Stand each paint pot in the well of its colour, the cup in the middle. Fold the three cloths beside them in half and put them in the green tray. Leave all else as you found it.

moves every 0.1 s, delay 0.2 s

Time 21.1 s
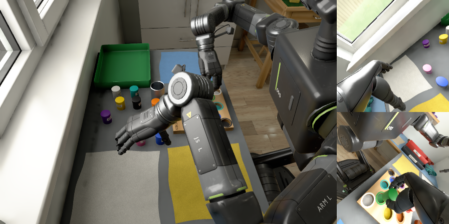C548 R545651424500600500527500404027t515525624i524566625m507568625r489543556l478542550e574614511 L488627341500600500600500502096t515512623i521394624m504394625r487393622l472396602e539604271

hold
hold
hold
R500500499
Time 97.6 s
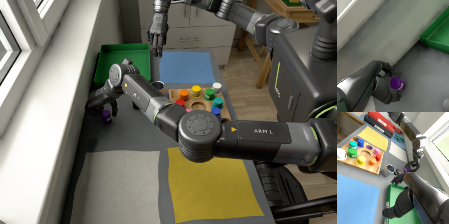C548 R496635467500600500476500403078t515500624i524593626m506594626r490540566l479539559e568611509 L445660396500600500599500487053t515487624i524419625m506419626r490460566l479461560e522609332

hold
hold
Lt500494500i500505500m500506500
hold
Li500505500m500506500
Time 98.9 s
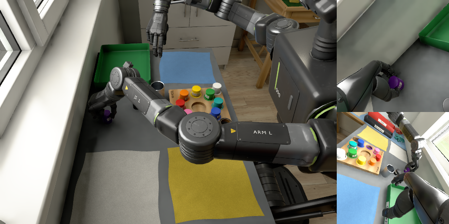C548 R496635467500600500476500403078t515500624i524593626m506594626r490540566l479539559e568611509 L445661396500600500599500487029t515477625i524432626m506433626r490460566l479461560e522610332

Lt501490498i499504499m500507498r500500498l500500498
Li499502499m500505499r500500497l501500497
Lt501489498i499504498m500505498
Lm500506498r500500497l501499497
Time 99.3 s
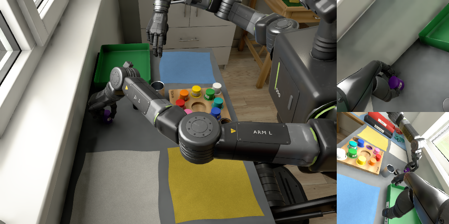C548 R496635467500600500476500403078t515500624i524593626m506594626r490540566l479539559e568611509 L445661396500600500599500487027t515476624i524433626m506434625r490460564l479461558e522610332

Lt500489498i499505499r500500497
Ll500500498
Lt500488497r500500497l500500498
Ll500500498
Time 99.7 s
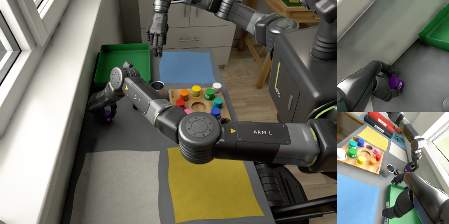C548 R496635467500600500476500403078t515500624i524593626m506594626r490540566l479539559e568611509 L445661396500600500599500487027t515476624i524433625m506435625r490460561l479460555e522610332

L502495499r500499497l500499498
L503490499t501488497i499506498l500499498
L506485499m500507497r500499498
L510483499t501487497r500499499l500499499
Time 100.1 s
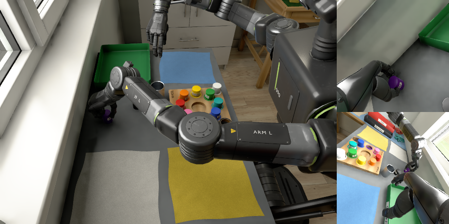C548 R496635467500600500476500403078t515500624i524593626m506594626r490540566l479539559e568611509 L446660396500600500599500487027t515476624i524433626m506434626r490459558l478459552e522609331

L514483498r500499499l500499499e499489490
L519485497r500499499
L523488497500501500500t500486497r500499499
L525490496500504499500t500485497i499506499m500508498r499499499
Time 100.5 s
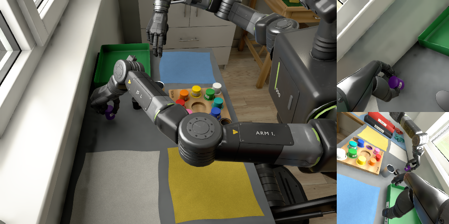C548 R496635467500600500476500403078t515500624i524593626m506594626r490540566l479539559e569611509 L451654395500600500599500487027t515476624i524433625m506435625r490458556l478458551e521605326

L527490496500508499500
L529490496500512500500
L531491497500514500500e502496476
L533491497500516499500e503496476
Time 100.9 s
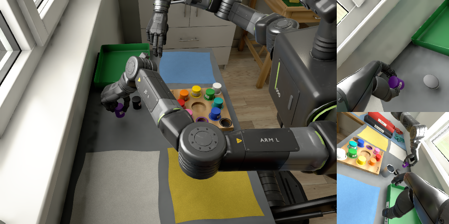C548 R496635467500600500476500403078t515500624i524593626m506594626r490540566l479539559e569611509 L462650394500600500597500477027t515475624i524433626m507434626r489457556l478458551e521604317

L535492497500517499500e503497477
L535492497500517499500
L536493497500518500500
L537492498500518500500
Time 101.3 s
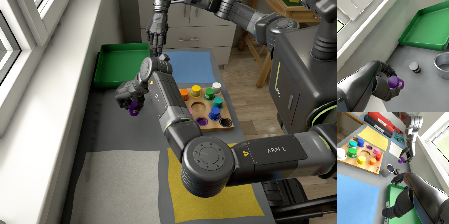C548 R496636467500600500476500403078t515500624i524593626m506594626r490540566l479539559e568611509 L476647393500600500589500455027t515475624i524433626m507434626r489457556l478458551e523603306

L537493497500518499500
L538493497500519499500e505498483
L538494497501518499500e505498485
L538495498500518499500t501486497m499509496
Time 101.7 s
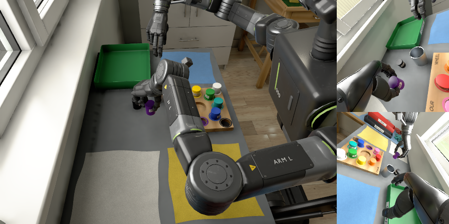C548 R496635467500600500476500403078t515500624i524593626m506594626r490540566l479539559e568611509 L491645392500600500574500433027t515475624i524433626m507434626r489457556l478458551e525603298

L537496498500518499500
L536498499500518500500
L536499499500517500500
L536499499500517499500
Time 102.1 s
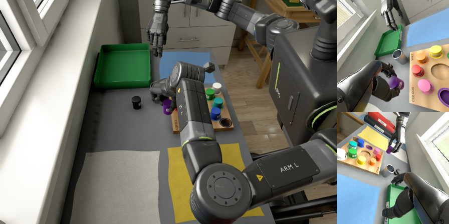C548 R496635467500600500476500403078t515500624i524593626m506594626r490540566l479539559e568611509 L506643392500600500555500416027t515476624i524433626m506435625r489457556l478458551e527603293

L535499498500516499500e503501494
L533500499500516500500e502500495
L532500499500515500500
L529500499500514499500
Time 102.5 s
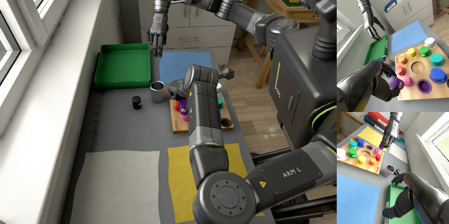C548 R496635467500600500476500403078t515500624i524593626m506594626r490540566l479539559e568611509 L520644392500600500533500406027t515476624i523433626m506435625r489457556l478458551e528604290

L526502499500513499500
L524506499500511500500
L519511499501508500500
L511515499t499486496m500508497
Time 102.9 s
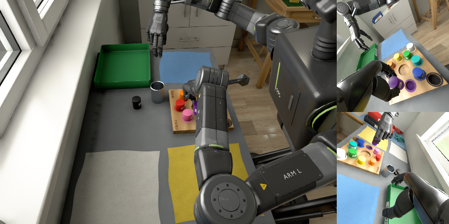C548 R496635467500600500476500403078t515500624i524593626m506594626r490540566l479539559e568611509 L531645392500600499515499401027t515476624i523433626m506435625r489457556l478458551e528605290

L505516499
L502515499
L501511499
L501505499
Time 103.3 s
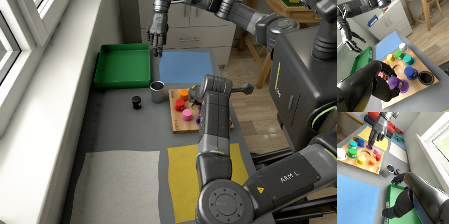C548 R496635467500600500476500403078t515500624i524593626m506594626r490540566l479539559e568611509 L534652392500600500512500401027t514476624i523433626m506435625r489457556l478458551e528610290

hold
hold
L501501499
L501503499
L501505499
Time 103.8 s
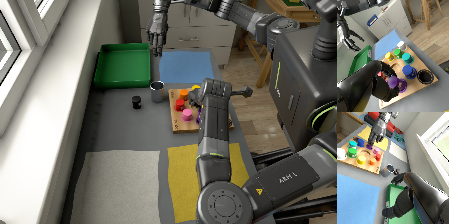C548 R496635467500600500476500403078t515500624i524593626m506594626r490540566l479539559e568611509 L534653392500600500512500401027t514476624i523433626m506435625r489457556l478458551e528611289

L501506499
L501507499
L501507499
L501506499
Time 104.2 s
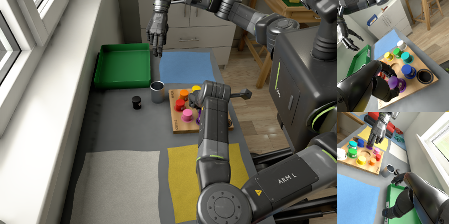C548 R496635467500600500476500403078t515500624i524593626m506594626r490540566l479539559e568611509 L534656392500600500512500401027t514476624i523433626m506435625r489457556l478458551e529613289

L501505499e500500501
L501504499
L501502499
L501501499
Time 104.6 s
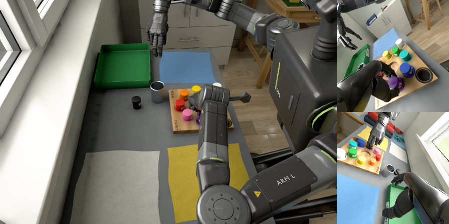C548 R496635467500600500476500403078t515500624i524593626m506594626r490540566l479539559e568611509 L534659391500600500512500401027t514476624i523433626m506435625r489457556l478458551e529614289

Lt501486497i500506498
hold
hold
Lt500493499i499503500m500504499
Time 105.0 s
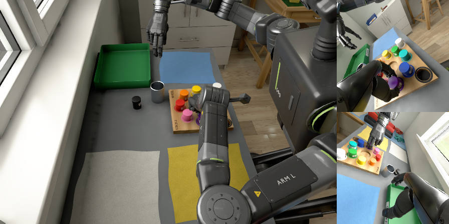C548 R496635467500600500476500403078t515500624i524593626m506594626r490540566l479539559e568611509 L534660391500600500512500401026t514476624i524434625m506435625r489457556l478458551e529614289

Lt499500500i499500500m500500501
Lt500501500i500499500m500499500
Lt500501500i500498500m500498500
Lt500502500i500498500m500498499
Lt500502500i500497500m500497500
Lt500507500i500491500m500490500r500500503l501502502
Lt501505500i500492500r500501504l500501503
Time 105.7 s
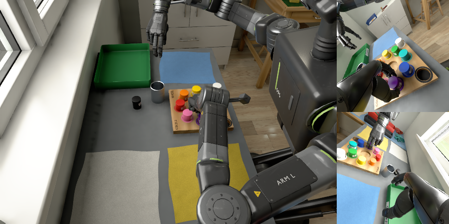C548 R496635467500600500476500403078t515500624i524593626m506594626r490540566l479539559e568611509 L534660391500600500512500401032t514479624i524431625m506433625r489457556l478458551e529614289

Lt501503500r500502507l501502506
Ll500500504
Lr500500504l500500502
Lr500500502l500500502
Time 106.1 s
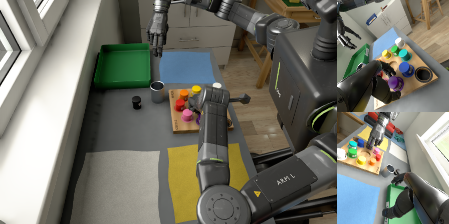C548 R496635467500600500476500403078t515500624i524593626m506594626r490540566l479539559e568611509 L534660391500600500512500401046t515484624i524423625m506423625r490459562l478460556e529614289

L501494499r500500502
L501486499
L499477500r500500501l501500501
L497472501
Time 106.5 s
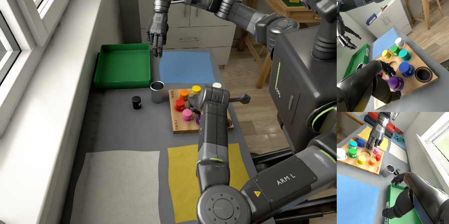C548 R496635467500600500476500403078t515500624i524593626m506594626r490540566l479539559e568611509 L534659391500600500512500401046t515484624i524423625m506423625r490459564l478460558e529614289

L489474504499499500500t500504500i500496500m500496500
L477480507500498500500l500501501
L467488511500498500500
L461495513500498500500
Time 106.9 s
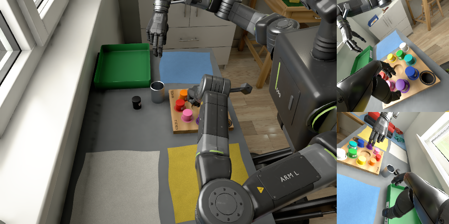C548 R496635467500600500476500403078t515500624i524593626m506594626r490540566l479539559e568611509 L531648393500600500513500401050t515486624i524421625m506421625r490459565l479460559e527607291

L458498514500498500500r500500501e493498518
L455499514
L455499514500498501500
L455499515500497501500
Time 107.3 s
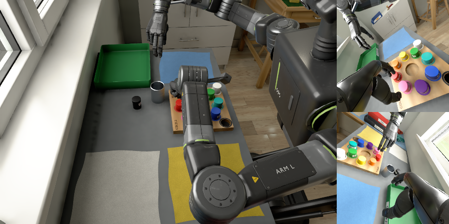C548 R496636467500600500476500403078t515500624i524593626m506594626r490540566l479539559e568611509 L514647399501600500516500401053t515488624i524419625m506419625r490459566l478461560e525607299

L456499515
L457499514501498501500
L459500513501498501500e496499529
L462501513500498501500
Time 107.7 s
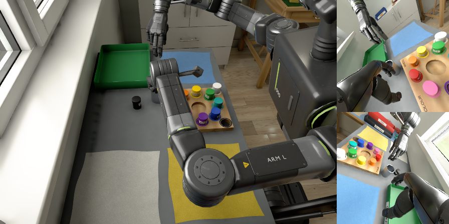C548 R496635467500600500476500403078t515500624i524593626m506594626r490540566l479539559e568611509 L495647405501600499518499402054t515488624i524419625m506419625r490459566l478461560e522608310

L466503513500498501500
L472509512500498501500
L477511510501498501500
L482512509
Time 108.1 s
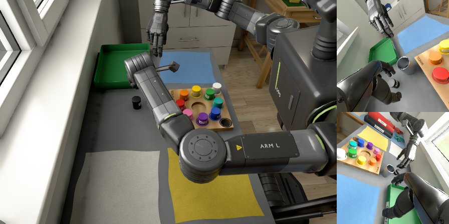C548 R496635467500600500476500403078t515500624i524593626m506594626r490540566l479539559e569611509 L479648411501600499521499402054t515488624i524419625m506419625r490459566l478461560e521608322

L489509506e500500517
L495504503
hold
hold
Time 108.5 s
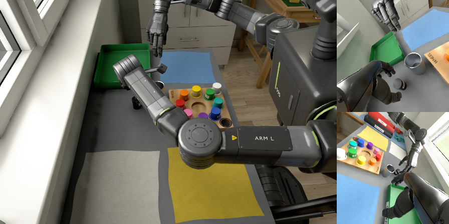C548 R496636467500600500476500403078t515500624i524593626m506594626r490540566l479539559e568611509 L472653414501600500522500402054t515488624i524419625m506419625r490459566l478461560e522610328

hold
L500507500e500500503
L500515500e500501504
L499519500e501505505
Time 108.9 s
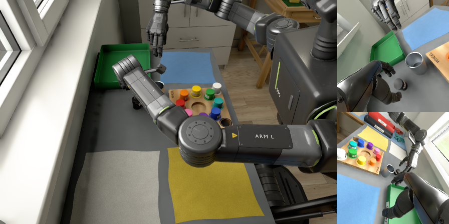C548 R496635467500600500476500403078t515500624i524593626m506594626r490540566l479539559e568611509 L472654415500600500522500403054t515488624i524419625m506419625r490459566l478461560e521609328

L499517500500500500500e501508506
L500511499
hold
L501498499
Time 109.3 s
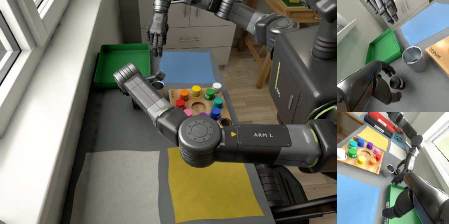C548 R496636467500600500476500403078t515500624i524593626m506594626r490540566l479539559e568611509 L471661415500600500522500403054t515488624i524419625m506419625r490459566l478461560e522611330

hold
L501499499t500495500i500505500m500505500
hold
Lt500495500i500505500m500505500
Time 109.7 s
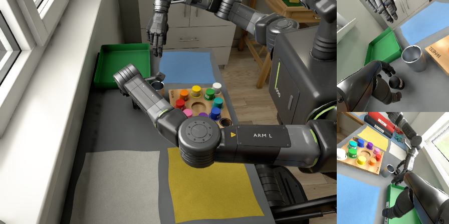C548 R496635467500600500476500403078t515500624i524593626m506594626r490540566l479539559e568611509 L471661415500600500522500403052t515487624i524420625m506420625r490459566l478461560e522611330

Lt500496500i500505500m500505500
Lt500496500i500505500m500505500
Lt500496500i500505500m500505500
Lt500496500i500505500m500505500
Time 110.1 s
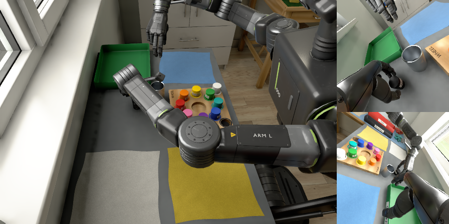C548 R496635467500600500476500403078t515500624i524593626m506594626r490540566l479539559e568611509 L471661415500600500522500403039t515481624i524427625m506427625r490459566l478461560e522611330

Lt500496500i500505500m500505500
Lt500496500i500505500m500505500
Lt499500500i500505500m500505500
Lt500501500i499500500m500505500
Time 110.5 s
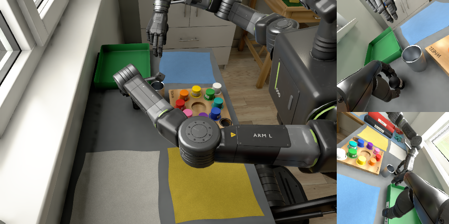C548 R496635467500600500476500403078t515500624i524593626m506594626r490540566l479539559e568611509 L471661415500600500522500403030t515478625i524432626m506433625r490459566l478461560e522611330

Lm500506500
Lt500496499i500503499m500501499
Lt500489498i500506499m500502498r500500498l501499499
Lt500488498i500506499m500502498r500500497l501499497
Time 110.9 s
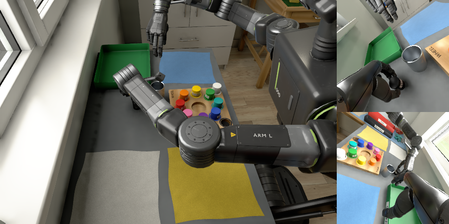C548 R496635467500600500476500403078t515500624i524593626m506594626r490540566l479539559e568611509 L471661415500600500522500403029t515479625i523433626m506437626r490459566l478461560e522611330

Lt501489498i499506499m500504499
Lt502489498i499507498r500500497l501500497
Lm500504498r500500497
Lm500504498l500500498
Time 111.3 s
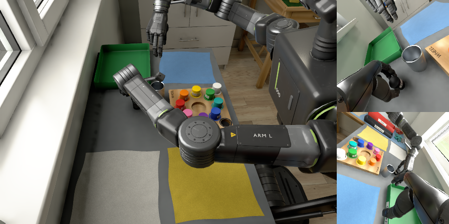C548 R496635467500600500476500403078t515500624i524593626m506594626r490540566l479539559e568611509 L471661415500600500522500403026t515477624i524434626m506437625r490459563l479460557e522611330

Lt501488498i499507498r500500497l500500498
Ll500500498
L501494499i499508498r500499497l500499498
L501487499t502487497r500499497l500499498
L501480499l500499498
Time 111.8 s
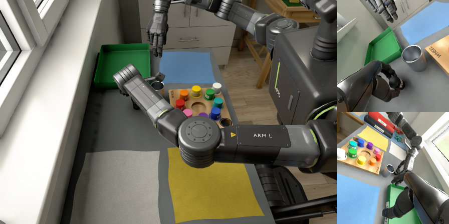C548 R496635467500600500476500403078t515500624i524593626m506594626r490540566l479539559e568611509 L471661415500600500522500403026t515477624i524434625m506437625r490460559l479460554e522611330

L502476499i498508498m500504499r500499498
L505474498500501500500t502487497i498509498l500499499
L509473496500503500500m500505498r500499499
L517478493500505500500r500499499
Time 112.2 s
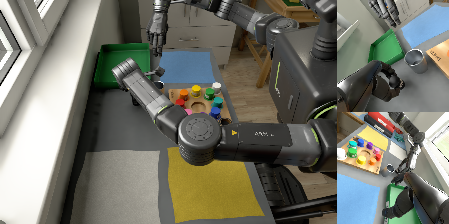C548 R496635467500600500476500403078t515500624i524593626m506594626r490540566l479539559e568611509 L471655415500600500522500403026t515476624i524434626m506437625r490459557l478459551e521608329

L525484489500506500500t501486497e499492479
L532491486500507500500e500494473
L536494484500508500500i498510497
L538494485500508499500
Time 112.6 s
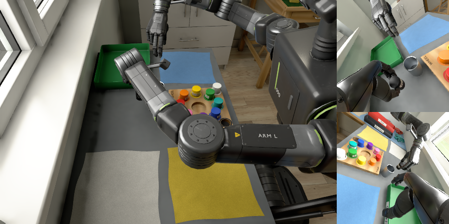C548 R496636467500600500476500403078t515500624i524593626m506594626r490540566l479539559e568611509 L479646412500600500515500401025t515476624i524434626m506438625r490457556l478458551e521603320

L540496485500508499500
L542497486500509499500
L544498486500509499500e504499478
L544498488500509500500e504498481
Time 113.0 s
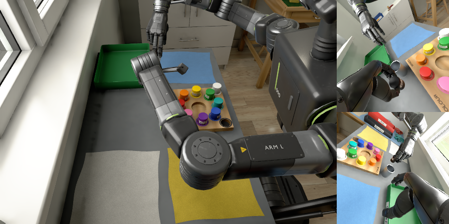C548 R496635467500600500476500403078t515500624i524593626m506594626r490540566l479539559e568611509 L495644406500600500504500400025t515476624i523434626m506438625r490457556l478458551e522604308

L545499488500509500500e504499483
L544500488500510499500e504502485
L544500488500510499500e504501487
L544499489500509499500
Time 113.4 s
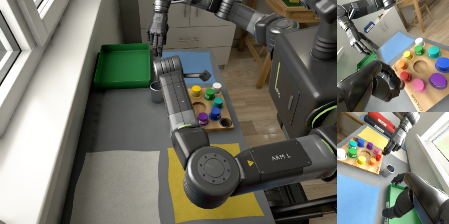C548 R496635467500600500476500403078t515500624i524593626m506594626r490540566l479539559e568611509 L513644401499600500491500400025t515476624i523434626m506438625r490457556l478458551e524603300

L544499489500509499500
L542499489500509499500
L540499489500508500500
L538499490500508500500e502498495
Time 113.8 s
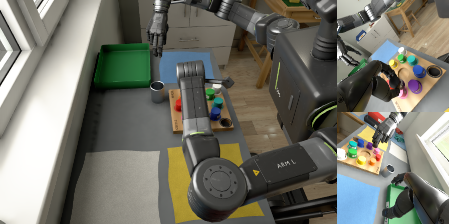C548 R496635467500600500476500403078t515500624i524593626m506594626r490540566l479539559e568611509 L531644396500600500477500403025t515476624i523434626m506438625r490457556l478458551e526603296

L537499490500508500500e501497496
L534500491500507499500e501498497
L532502491500505499500e501500498
L526506493500503500500
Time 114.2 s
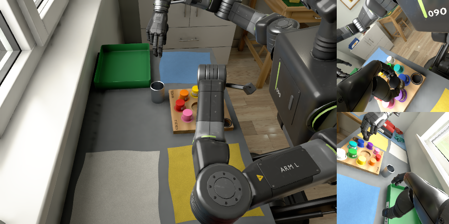C548 R496636467500600500476500403078t515500624i524593626m506594626r490540566l479539559e568611509 L546644392500600500466500406025t515476624i523434626m506438625r490457556l478458551e526603293

L519513495500502500500
L511518496
L505519498
L502514499
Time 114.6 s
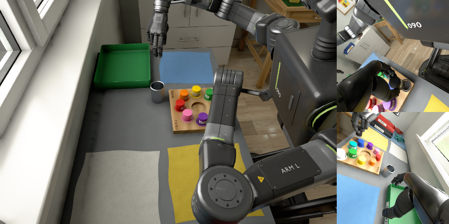C548 R496635467500600500476500403078t515500624i524593626m506594626r490540566l479539559e568611509 L555647390500600500463500407025t515476624i523434626m506438625r490457556l478458551e527604293

hold
hold
L501499499
Li499510497m500504499
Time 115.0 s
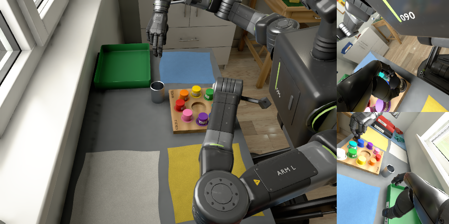C548 R496635467500600500476500403078t515500624i524593626m506594626r490540566l479539559e568611509 L556653390500600500462500407025t515476624i523434626m506438625r490457556l478458551e527607293

L500500500
L499501502
L499503503
L500504501
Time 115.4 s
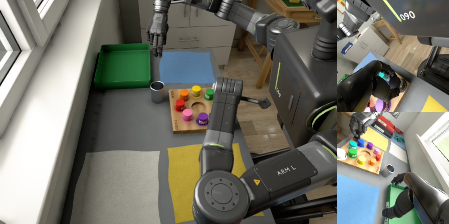C548 R496635467500600500476500403078t515500624i524593626m506594626r490540566l479539559e568611509 L556654390500600500462500407025t515476624i524434626m506437625r490457556l478458551e527608293

L501505500
L501505499
L501505499
L500505499
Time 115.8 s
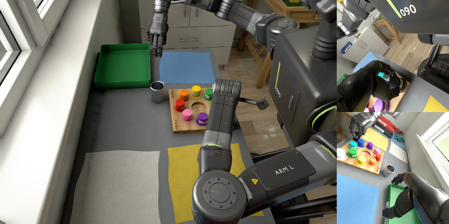C548 R496635467500600500476500403078t515500624i524593626m506594626r490540566l479539559e568611509 L556656391500600500462500407025t515476624i524434626m506437625r490457556l478458551e527609294

L501505499
L501505499
L501504499
L501503499
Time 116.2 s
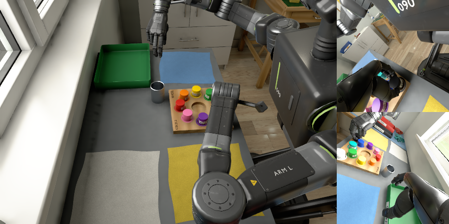C548 R496635467500600500476500403078t515500624i524593626m506594626r490540566l479539559e568611509 L556659391500600500462500407025t515476624i524434626m506437625r490457556l478458551e527611294

hold
L501501499
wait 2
Lt502489498i499508498m500503499
Lt501496500i500503500m500501500
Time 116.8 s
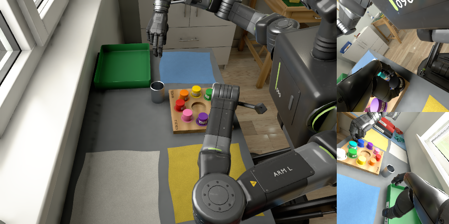C548 R496635467500600500476500403078t515500624i524593626m506594626r490540566l479539559e568611509 L555660391500600500462500407026t515477625i524434626m506438625r490457556l478458551e527612293

Lt500501500i500499500m500499500
Lt500501500i500499500
Lt500502500i500498500m500498500
Lt500502500i500498500m500497500
Lt500505500i500494500m500492500r500501501l500501501
Lt500509500i499489500m500486500r500503503
Lt500507500m500487500r500502506l501502505
